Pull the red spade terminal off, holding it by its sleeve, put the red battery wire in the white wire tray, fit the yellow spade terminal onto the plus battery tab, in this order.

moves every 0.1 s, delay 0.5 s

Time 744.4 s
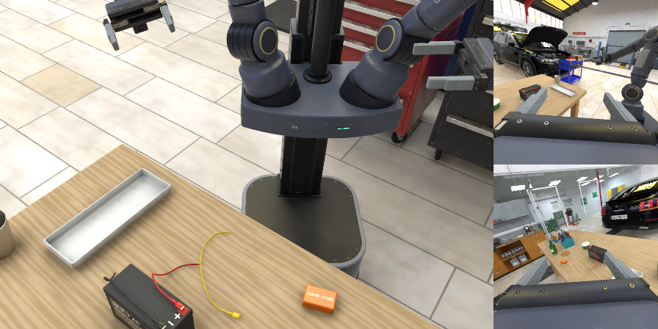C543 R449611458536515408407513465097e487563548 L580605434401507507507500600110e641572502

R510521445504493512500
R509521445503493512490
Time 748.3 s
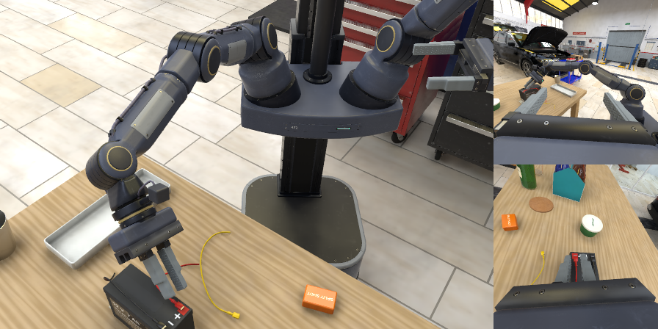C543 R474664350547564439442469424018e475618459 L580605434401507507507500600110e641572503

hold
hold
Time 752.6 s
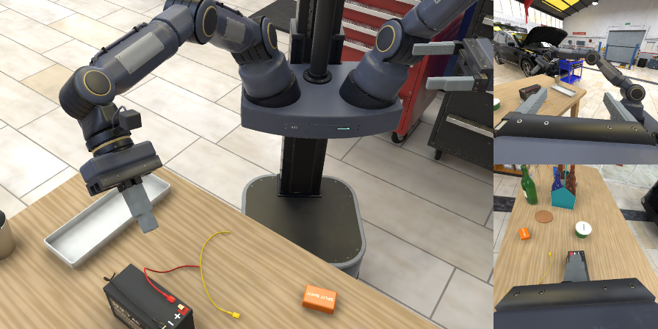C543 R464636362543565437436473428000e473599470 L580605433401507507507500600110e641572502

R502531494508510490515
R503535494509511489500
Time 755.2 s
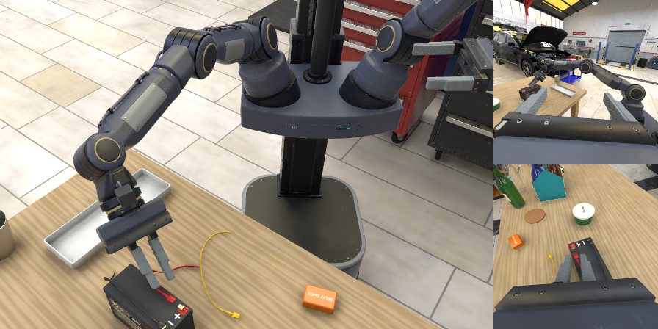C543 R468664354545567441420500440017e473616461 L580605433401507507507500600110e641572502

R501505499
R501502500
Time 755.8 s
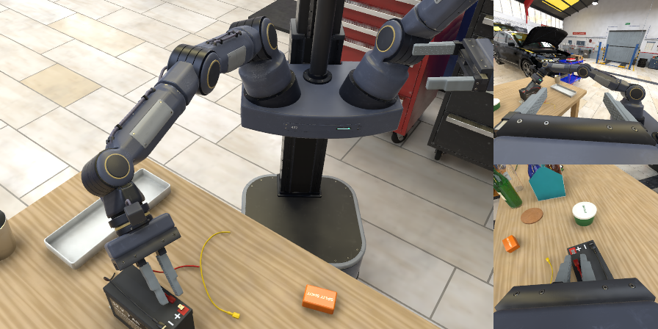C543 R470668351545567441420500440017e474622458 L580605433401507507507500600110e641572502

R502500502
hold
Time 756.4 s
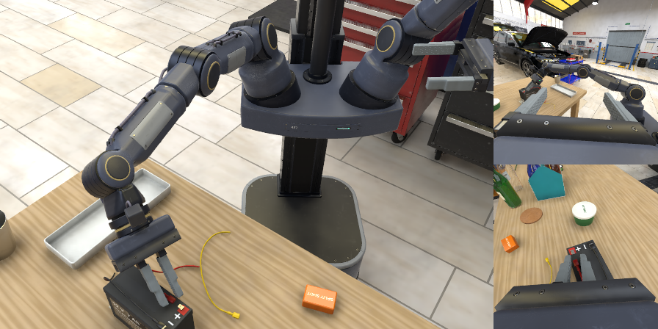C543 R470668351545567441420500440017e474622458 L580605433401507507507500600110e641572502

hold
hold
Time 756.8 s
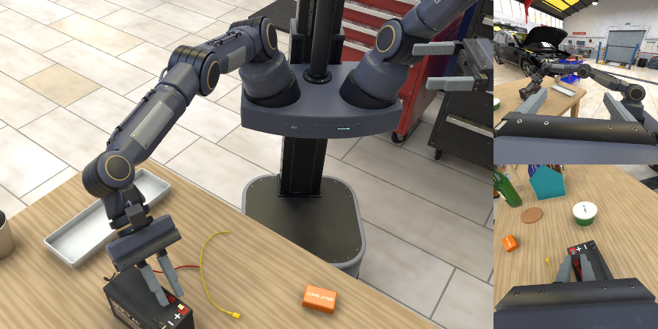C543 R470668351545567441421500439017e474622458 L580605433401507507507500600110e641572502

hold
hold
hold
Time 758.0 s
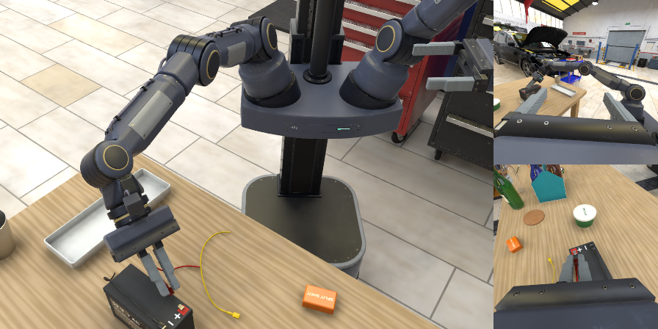C543 R469660354544567440420500440009e474611462 L580605433401507507507500600110e641572502

R484454530500504501500
R478464535501508501500
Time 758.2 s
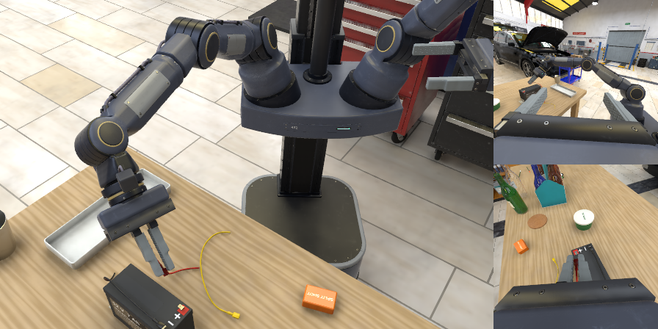C543 R466647359543567440419500442009e473604466 L580605433401507507507501600110e641572502

R472476539502512500500e505466535
R467489544502515500500
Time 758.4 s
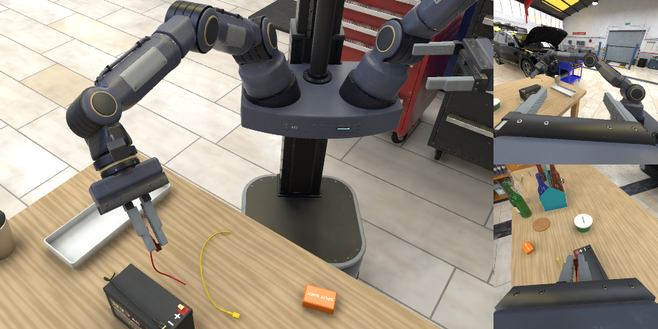C543 R465638362542567439418500443009e473598471 L580605433401507507507500600110e641572502

R466501545502516501500
R466508543502516501500
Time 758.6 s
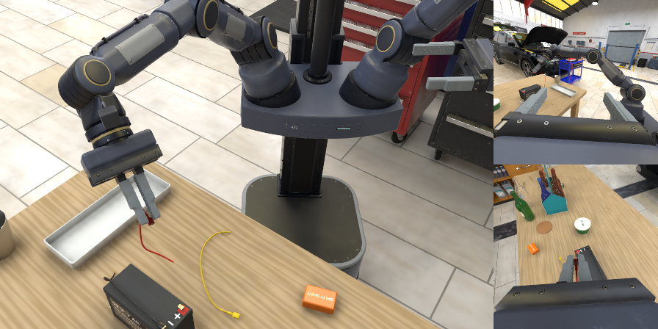C543 R461626370540567438416500446009e473591476 L580605433401507507508500600110e641572502

R469511540502514501500
R472513538501510501500
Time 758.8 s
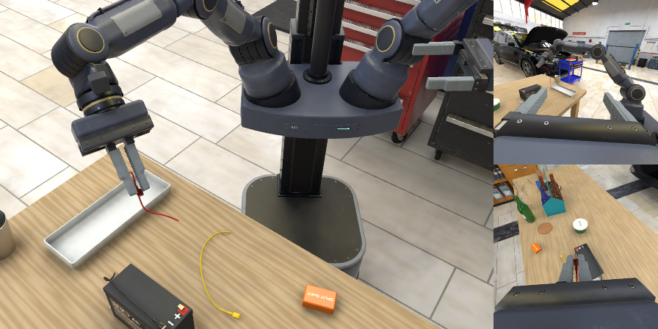C543 R457622375536568436413500451009e474583484 L580605433401507507508500600110e641572502

R476514536501507501500
R477514534501506500500
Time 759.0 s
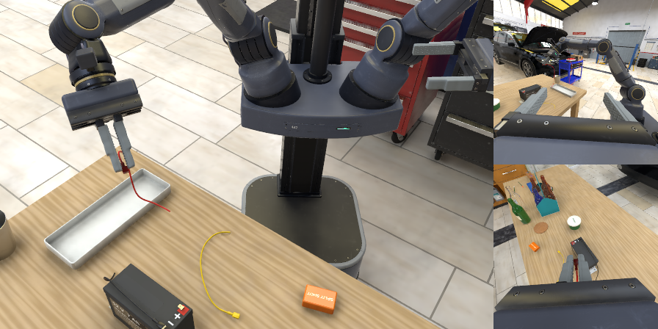C543 R450620385529569433408501461009e475576493 L580605433401507507508500600110e641572502

R479514532501505500500
R482514528500504500500
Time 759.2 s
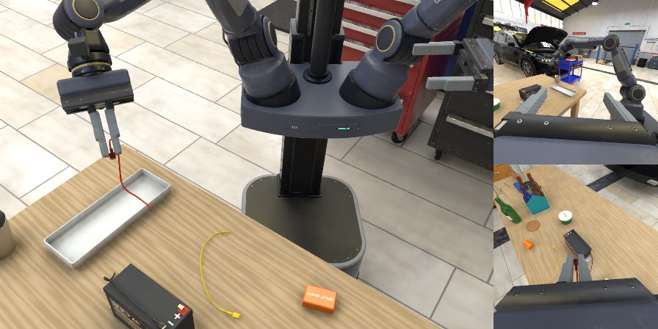C543 R441623395519570431403500474009e475573500 L580605433401507507508500600110e641572502

R486512523500503500500
R490508517501502500500
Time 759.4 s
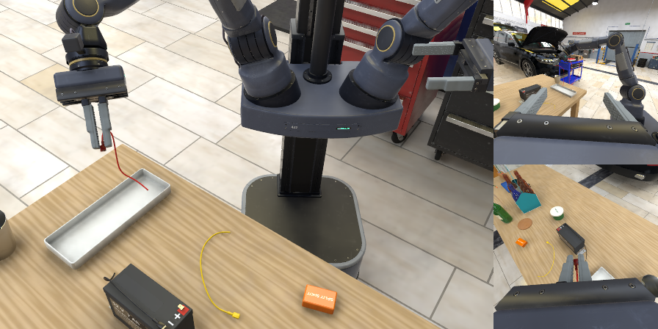C543 R436626403515570430402500479009e474571505 L580605433401507507508500600110e641572502

R493504511
R497502506500501500500
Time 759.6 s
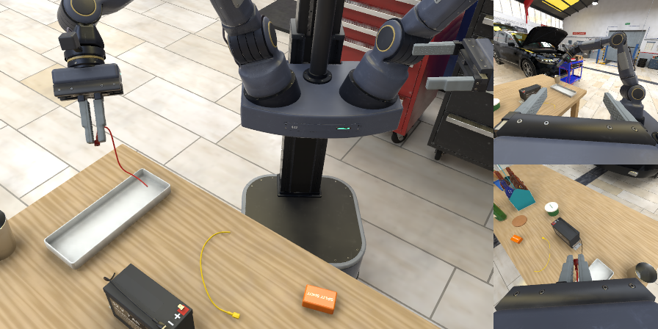C543 R432628408512570430402500483009e473570509 L580605433401507507507500600110e641572502

hold
hold
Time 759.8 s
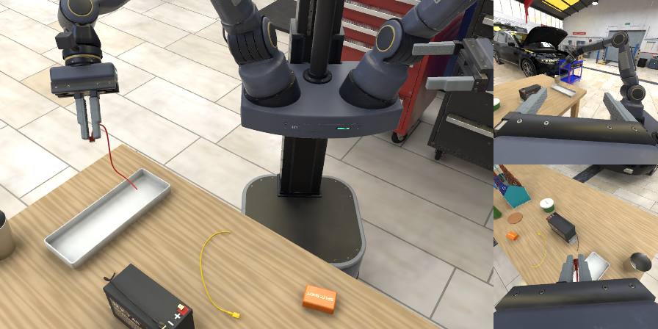C543 R428632414511570430401500485009e473569511 L580605433401507507507500600110e641572502

hold
hold
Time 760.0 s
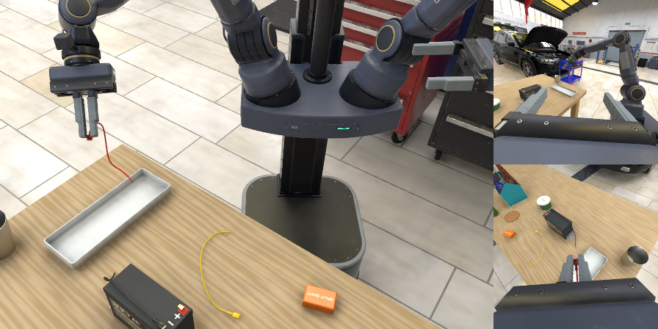C543 R426633417510571430401500487009e472569512 L580605433401507507507500600110e641572502

hold
hold
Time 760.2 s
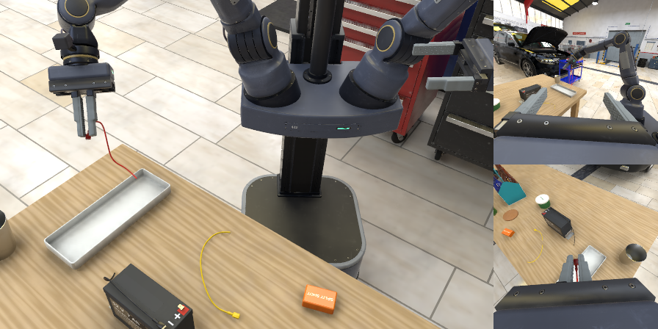C543 R426634418509571430401500487009e472569512 L580605433401507507507500600110e641572502

R500499500
hold
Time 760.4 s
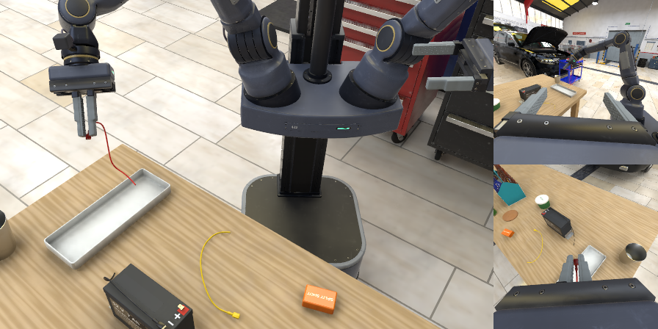C543 R426634418509571430401500487009e472569512 L580605433401507507507500600110e641572502

hold
hold
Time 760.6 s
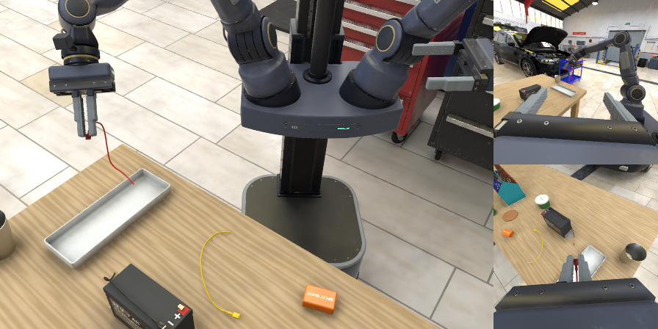C543 R426634417509571430401500487009e472569512 L580605433401507507507500600110e641572502

hold
hold
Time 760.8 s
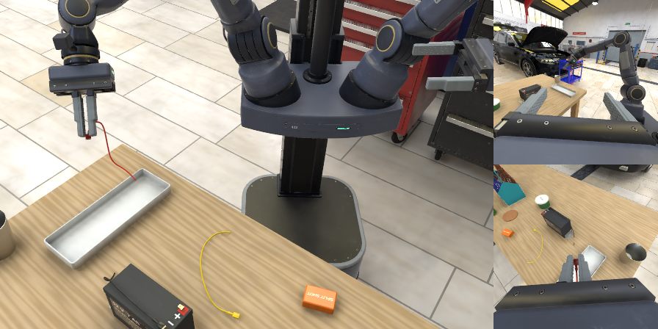C543 R426634417509571430401500487009e472569512 L580605433401507507507500600110e641572502

hold
hold
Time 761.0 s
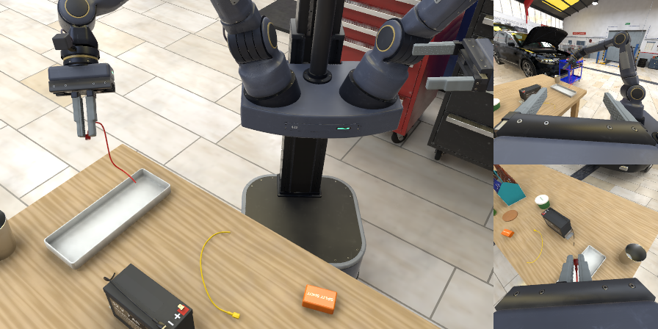C543 R426634417509571430401500487009e472569512 L580605433401507507507500600110e641572502

hold
hold
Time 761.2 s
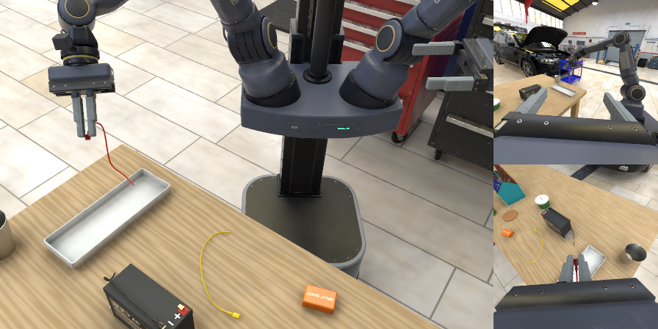C543 R426634417509571430401500487009e472569512 L580605433401507507507500600110e641572502

hold
hold
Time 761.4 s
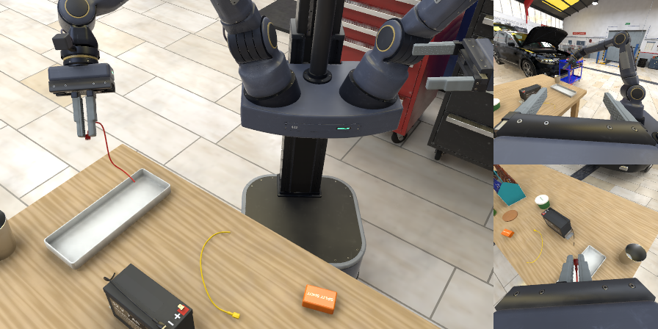C543 R426634417509571430401500487009e472569512 L580605433401507507507500600110e641572502

hold
hold
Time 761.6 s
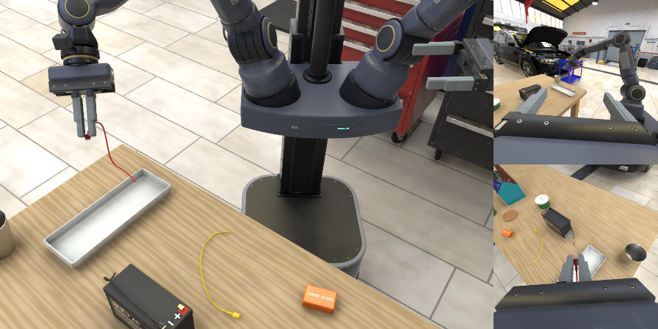C543 R426634417509571430401500487009e472569512 L580605433401507507507500600110e641572502

R504507504
R507516507500501500500
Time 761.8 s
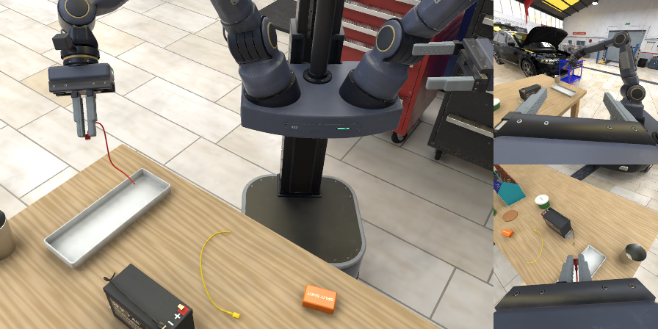C543 R426634417509571430401500487009e472569512 L580605433401507507507500600110e641572502

R507525508
R505530505500501500500
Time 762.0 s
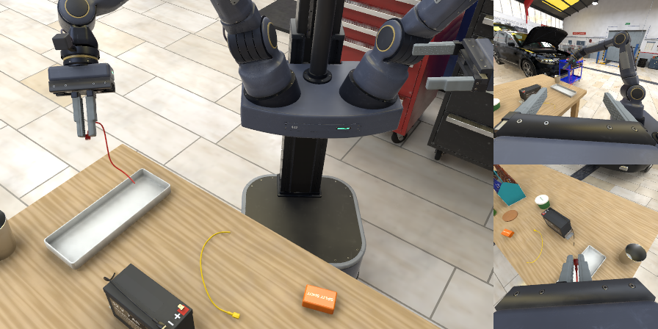C543 R426634417509571430401500487009e472569512 L580605433401507507507500600110e641572502

R499531496
R493529487
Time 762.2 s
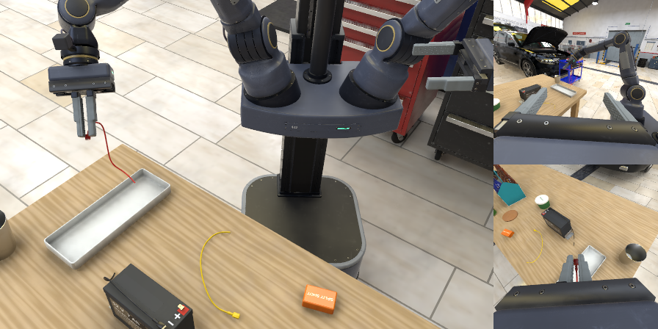C543 R426634417509571430401500487009e472569512 L580605433401507507507500600110e641572502

R487526478
R484523473
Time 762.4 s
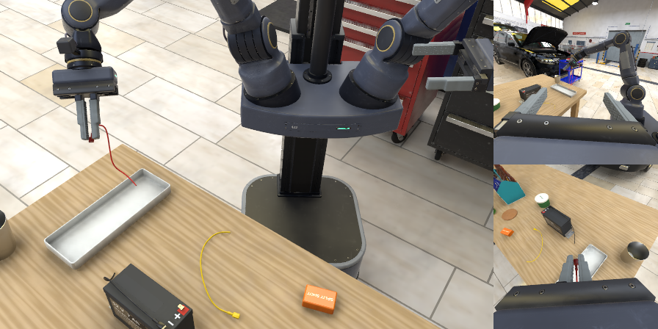C543 R428640419509571430401500488009e472569513 L580605433401507507507500600110e641572502

R484522473
R485524474
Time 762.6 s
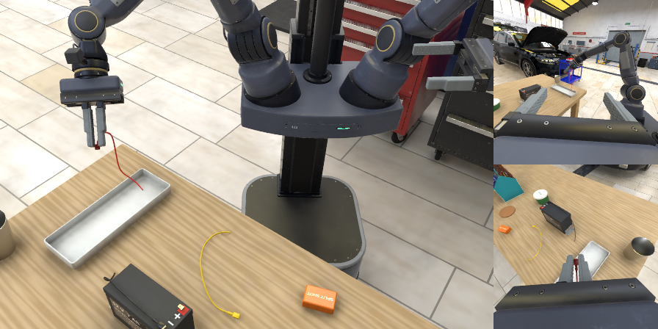C543 R428645419508571430401500489009e471570511 L580605433401507507507500600110e641572502

R485528476
R487530479
